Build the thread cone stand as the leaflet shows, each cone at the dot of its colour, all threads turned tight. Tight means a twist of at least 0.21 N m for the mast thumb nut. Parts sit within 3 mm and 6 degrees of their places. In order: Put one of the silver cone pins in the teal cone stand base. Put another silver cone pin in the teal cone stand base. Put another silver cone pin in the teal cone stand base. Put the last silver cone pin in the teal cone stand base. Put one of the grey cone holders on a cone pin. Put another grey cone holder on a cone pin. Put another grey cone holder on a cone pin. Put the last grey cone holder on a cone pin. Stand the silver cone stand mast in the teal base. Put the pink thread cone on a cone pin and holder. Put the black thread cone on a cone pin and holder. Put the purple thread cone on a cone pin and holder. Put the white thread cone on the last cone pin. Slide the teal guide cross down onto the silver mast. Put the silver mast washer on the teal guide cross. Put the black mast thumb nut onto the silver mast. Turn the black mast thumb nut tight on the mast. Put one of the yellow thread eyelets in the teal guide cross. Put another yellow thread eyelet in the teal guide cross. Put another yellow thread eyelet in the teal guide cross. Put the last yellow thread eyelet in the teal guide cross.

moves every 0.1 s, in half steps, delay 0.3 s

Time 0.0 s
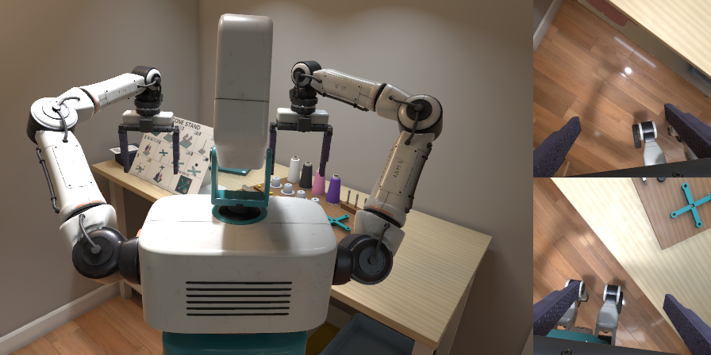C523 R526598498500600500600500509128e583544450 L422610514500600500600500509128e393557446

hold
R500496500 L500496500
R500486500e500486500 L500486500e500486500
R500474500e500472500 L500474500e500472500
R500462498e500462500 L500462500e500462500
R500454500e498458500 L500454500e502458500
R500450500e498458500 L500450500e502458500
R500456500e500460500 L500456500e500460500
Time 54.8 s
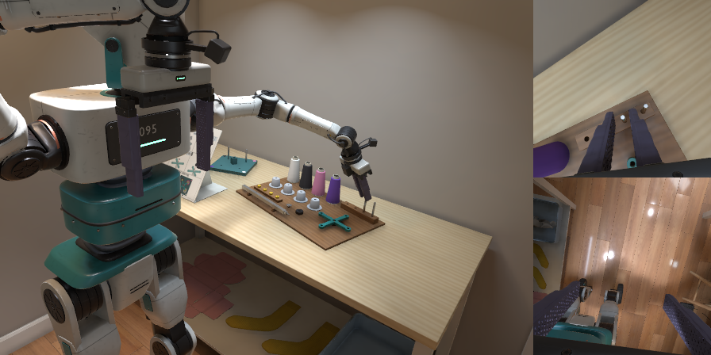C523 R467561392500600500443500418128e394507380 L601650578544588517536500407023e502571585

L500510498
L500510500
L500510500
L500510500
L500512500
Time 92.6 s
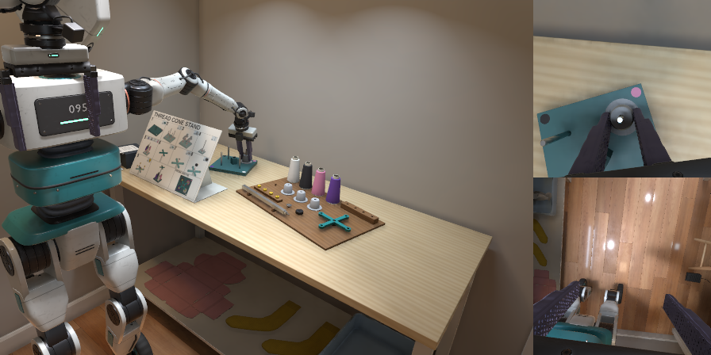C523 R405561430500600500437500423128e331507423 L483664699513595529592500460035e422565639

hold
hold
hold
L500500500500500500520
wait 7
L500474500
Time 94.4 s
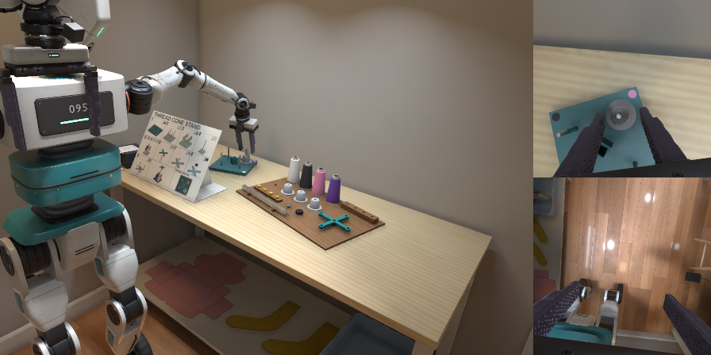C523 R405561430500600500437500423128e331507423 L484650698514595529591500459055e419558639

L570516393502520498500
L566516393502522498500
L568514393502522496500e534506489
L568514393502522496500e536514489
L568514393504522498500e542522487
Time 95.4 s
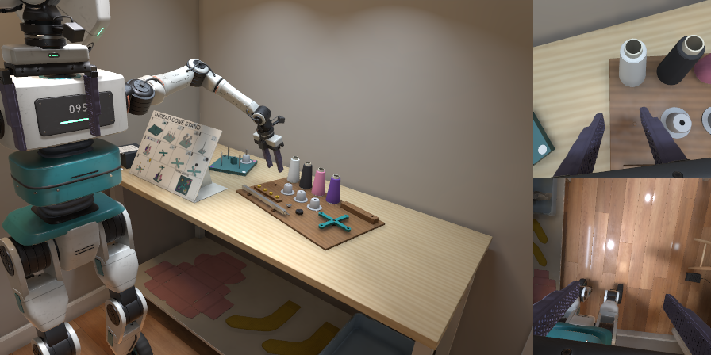C523 R405561430500600500437500423128e331507423 L520653641529592527569500428055e433555633

L525524463500508498500
L510516486
hold
L500500500
hold
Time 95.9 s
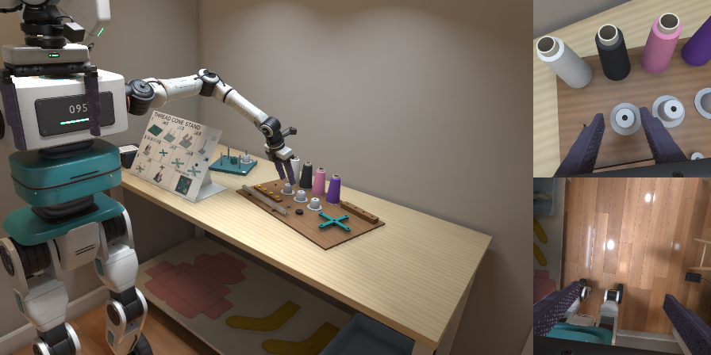C523 R405561430500600500437500423128e331507423 L531658623533591525559500420055e444563628

hold
L502504500
L502508498
L500510498
L500510500
L500510500
L500510500
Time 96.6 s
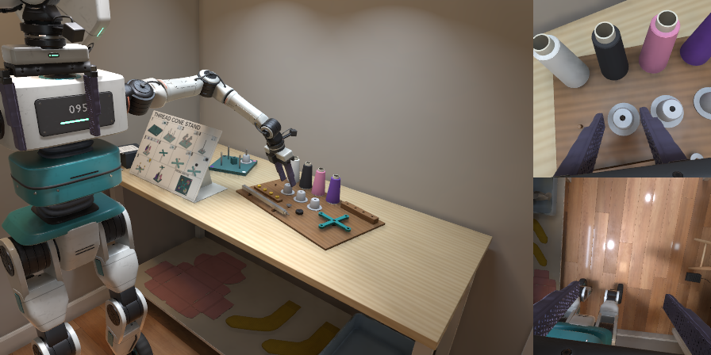C523 R405561430500600500437500423128e331507423 L532659623534591525559500420055e445564627

L500510502
L500510502
L500510500
L500510500
L500510500
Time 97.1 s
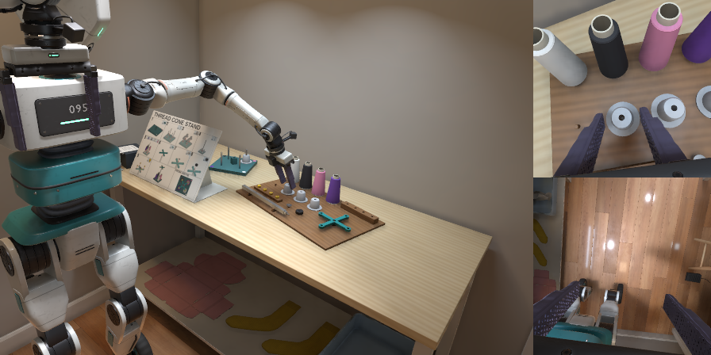C523 R405561430500600500437500423128e331507423 L532662623534591525559500420055e446565626

L500510498
L500510498
L500510500
hold
hold
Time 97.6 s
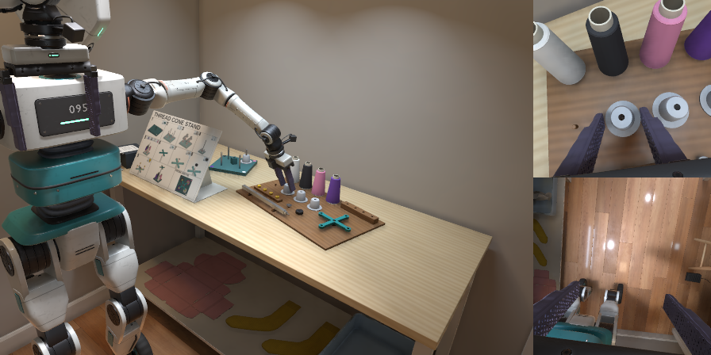C523 R405561430500600500437500423128e331507423 L532665623534591525559500420055e447566626

L500500500502502500460
L500500500502502500460
L500500500500500500460
hold
L500500502500500500464
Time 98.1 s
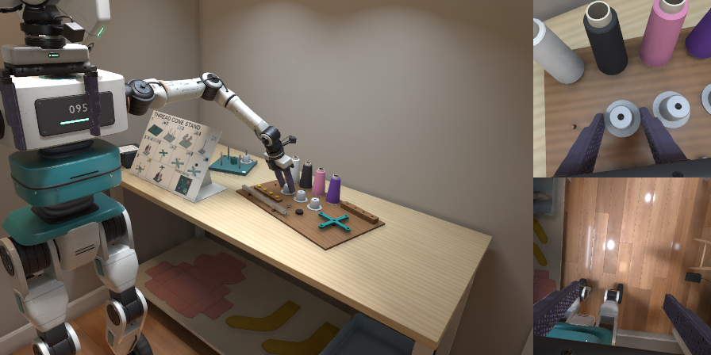C523 R405561430500600500437500423128e331507423 L532666623534591525559500419055e448566625

hold
L500500500
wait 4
L500472500
L494446506500498500500
L469444535500490500500
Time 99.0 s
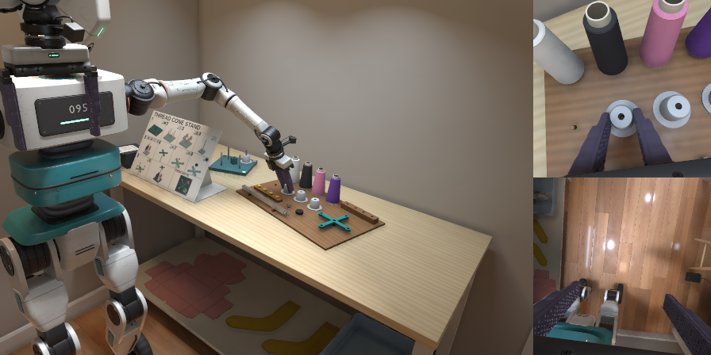C523 R405561430500600500437500423128e331507423 L532666623534591525559500419035e448566625

L443454563500480500500e445460533
L428464581498476500500
L420472588498474500500
L418474590500472500500
L418472590500472502500e438462517
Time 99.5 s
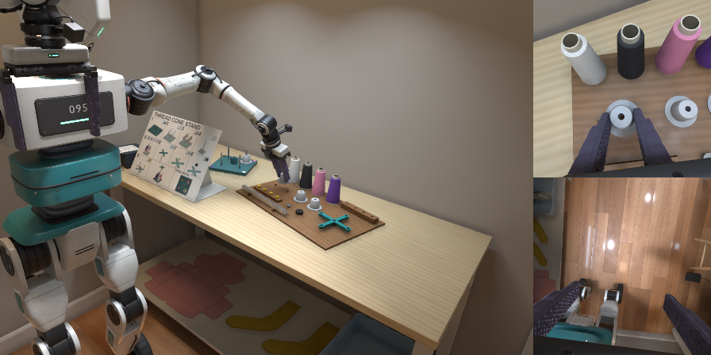C523 R405561430500600500437500423128e331507423 L525655630532590528565500424035e439559631

L418472590500472502500e436470515
L416474592500472500500
L418478592500472500500
L418482592500470502500
L420486596500464502500e460488503
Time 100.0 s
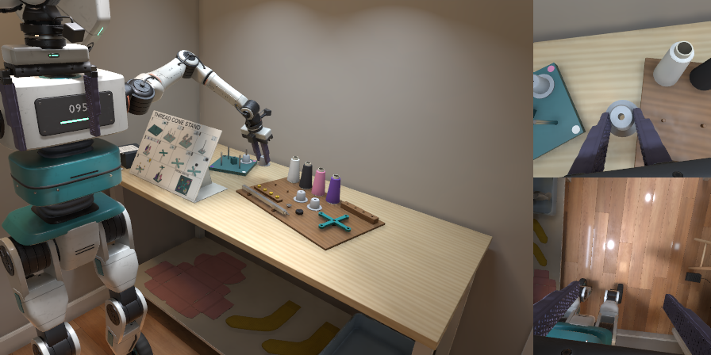C523 R405561430500600500437500423128e331507423 L502647655524591535583500444035e421548637

L420490598500458500500e468500505
L422494598500456500500e480506504
L422496598500456502500e490510504
L428500591500458502500e496518506
L436504581502462500500
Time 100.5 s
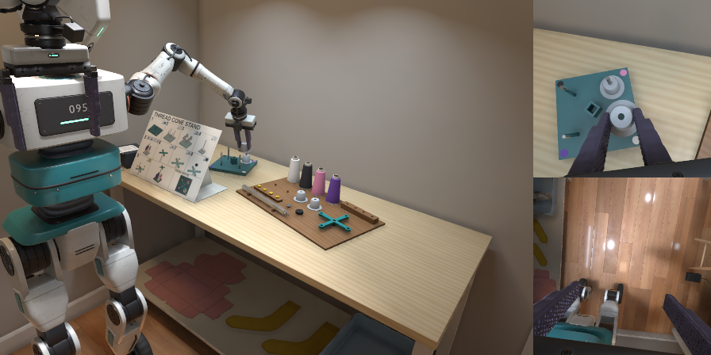C523 R405561430500600500437500423128e331507423 L479642682512591540596499474035e409543638

L457518553502476500500
L481528526502488500500
L494520510
hold
hold
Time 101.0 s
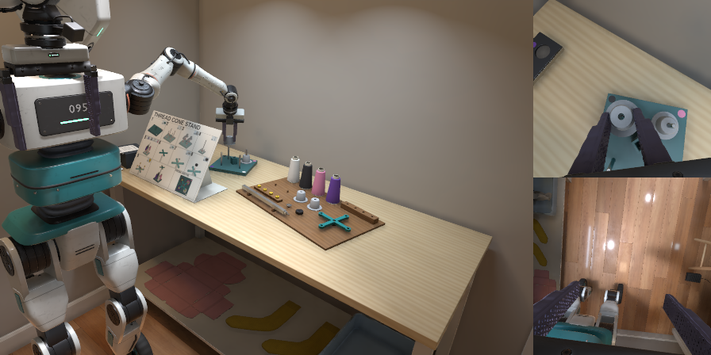C523 R405561430500600500437500423128e331507423 L461644704497591541600500509035e408548640

hold
hold
L502502498
L504504498502500502500
L502508498
L502510500
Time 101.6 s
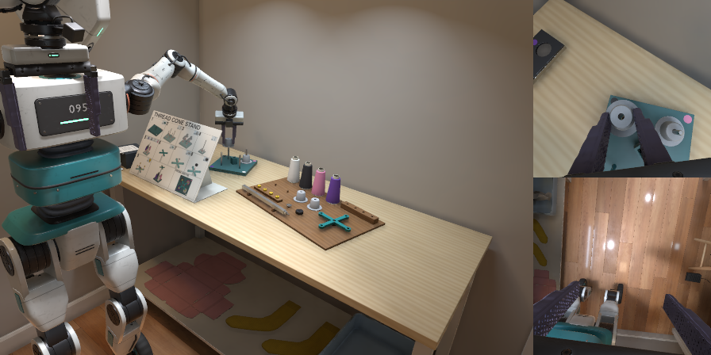C523 R405561430500600500437500423128e331507423 L460646706496591542599500511035e409549640

L502510500
L500508500
hold
hold
L500500500
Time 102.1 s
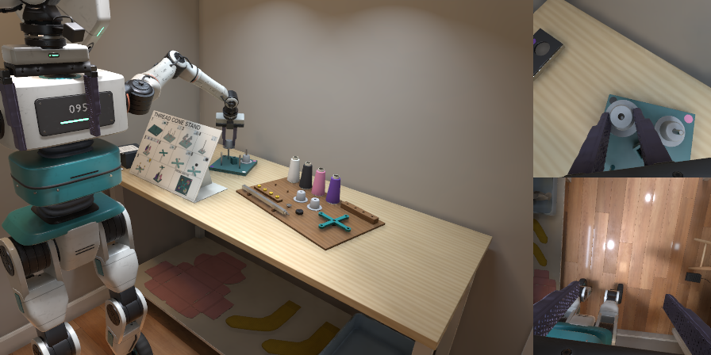C523 R405561430500600500437500423128e331507423 L461648705495590543599500511035e411550640

hold
L500504500
L500516500
L500530500
L500538500
L502540500
L500538500
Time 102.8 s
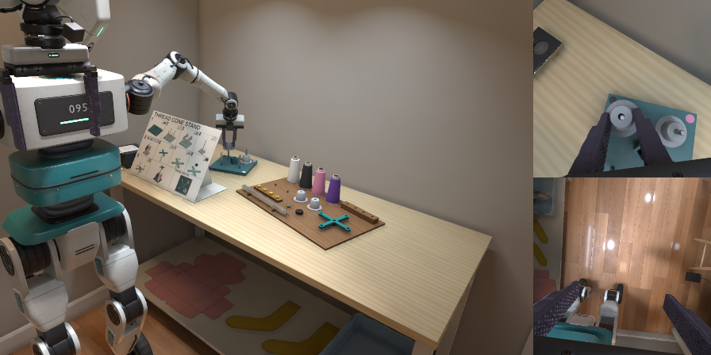C523 R405561430500600500437500423128e331507423 L461651705495590543599500511035e411551640

L500536500
L500528500
L500520498e502516502
L500510500
hold
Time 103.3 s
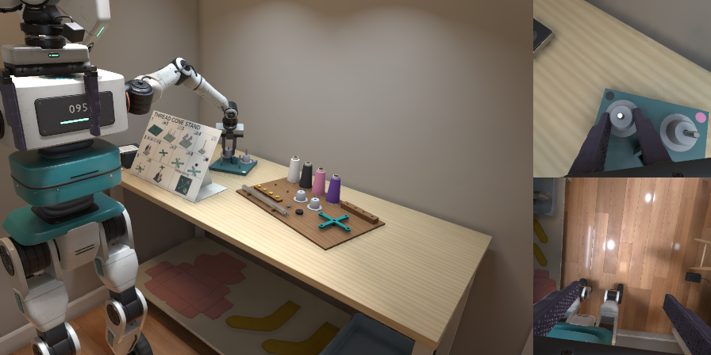C523 R405561430500600500437500423128e331507423 L461661706495590543599500511035e416556640

L500502500
hold
L500502500500500500519
hold
hold
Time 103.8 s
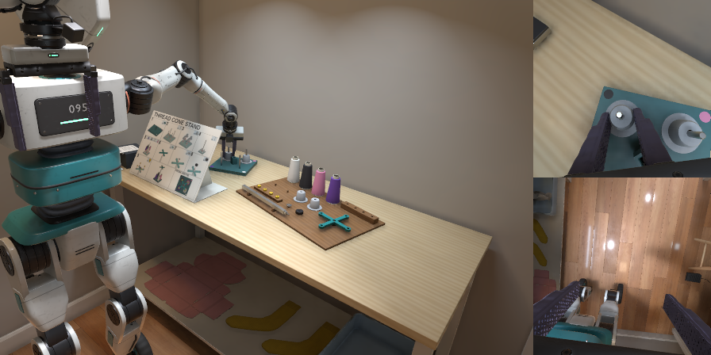C523 R405561430500600500437500423128e331507423 L461664705495590543599500511035e416559640

hold
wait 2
L500472500
L502442498
L504420490
L515414474498502500500
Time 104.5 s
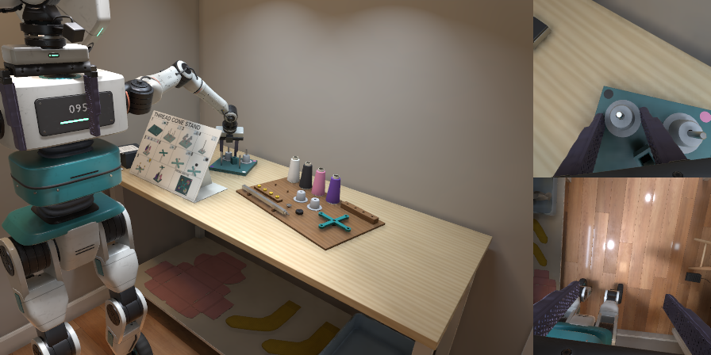C523 R405561430500600500437500423128e331507423 L461664705495590543599500511054e416559640

L539448439496508500500e490466494
L560488407492512500500
L570506395492512500500
L572508393492512500500
L570506391490514500500e532508495
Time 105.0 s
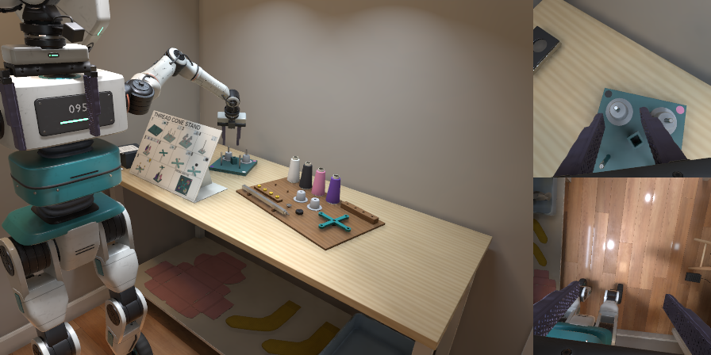C523 R405561430500600500437500423128e331507423 L465646698497591542600500508054e411547639

L568506393490514500500e536514495
L570506393490512500500e540518493
L570506393492512500500e544526493
L570504395492514500500
L566504399492512500500
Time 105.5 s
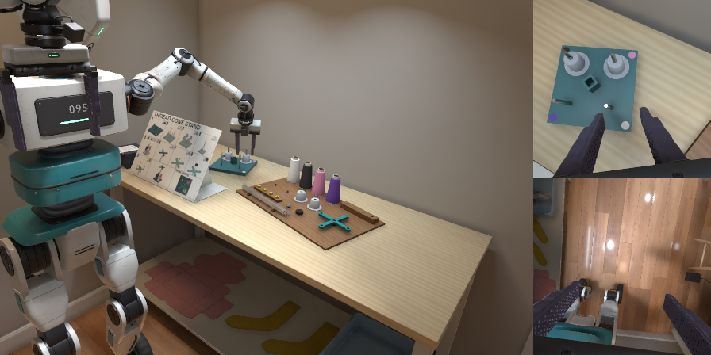C523 R405561430500600500437500423128e331507423 L485647668501594534600500496054e419547637

L554504415492510500500
L541504435494508500500
L521502466
hold
hold
